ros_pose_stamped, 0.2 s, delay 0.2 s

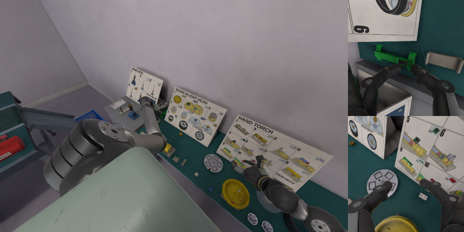R 535 -10 150, 50 58 -64, 75 -66 -1, 49, tips 0 -34 145, 23 103 129, 0 32 147, -23 100 131. L 517 654 39, 47 0 -88, -88 -11 -47, 14, tips 0 17 145, 23 -101 131, 0 -15 147, -23 -103 129. Base. Head 46 46. Camera 111 59 765, 48 50 -72, 72 -70 0
right_pose: {position: {x: 0.5349, y: -0.0104, z: 0.1499}, orientation: {x: -0.824, y: -0.374, z: -0.387, w: 0.179}}
right_gripper: {position: 0.0485}
right_thumb: {thumb_x: 0.0000, thumb_y: -0.0338, thumb_z: 0.1452}
right_index: {index_x: 0.0230, index_y: 0.1026, index_z: 0.1291}
right_middle: {middle_x: 0.0000, middle_y: 0.0324, middle_z: 0.1469}
right_ring: {ring_x: -0.0230, ring_y: 0.1004, ring_z: 0.1312}
left_pose: {position: {x: 0.5173, y: 0.6535, z: 0.0391}, orientation: {x: -0.722, y: 0.649, z: -0.180, w: 0.160}}
left_gripper: {position: 0.0140}
left_thumb: {thumb_x: 0.0000, thumb_y: 0.0167, thumb_z: 0.1452}
left_index: {index_x: 0.0230, index_y: -0.1008, index_z: 0.1309}
left_middle: {middle_x: 0.0000, middle_y: -0.0150, middle_z: 0.1466}
left_ring: {ring_x: -0.0230, ring_y: -0.1026, ring_z: 0.1292}
base: {forward: 0.0000, left: 0.0000, turn_left: 0.000}
head: {pan: 0.798, tilt: 0.805}

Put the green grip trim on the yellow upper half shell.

right_pose: {position: {x: 0.5350, y: -0.0102, z: 0.1499}, orientation: {x: -0.823, y: -0.374, z: -0.387, w: 0.180}}
right_gripper: {position: 0.0490}
right_thumb: {thumb_x: 0.0000, thumb_y: -0.0337, thumb_z: 0.1453}
right_index: {index_x: 0.0230, index_y: 0.1029, index_z: 0.1284}
right_middle: {middle_x: 0.0000, middle_y: 0.0318, middle_z: 0.1470}
right_ring: {ring_x: -0.0230, ring_y: 0.1027, ring_z: 0.1290}
left_pose: {position: {x: 0.5159, y: 0.6540, z: 0.0355}, orientation: {x: -0.722, y: 0.649, z: -0.180, w: 0.160}}
left_gripper: {position: 0.0146}
left_thumb: {thumb_x: 0.0000, thumb_y: 0.0169, thumb_z: 0.1453}
left_index: {index_x: 0.0230, index_y: -0.1031, index_z: 0.1294}
left_middle: {middle_x: 0.0000, middle_y: -0.0155, middle_z: 0.1470}
left_ring: {ring_x: -0.0230, ring_y: -0.1030, ring_z: 0.1288}
base: {forward: 0.0000, left: -0.0002, turn_left: 0.000}
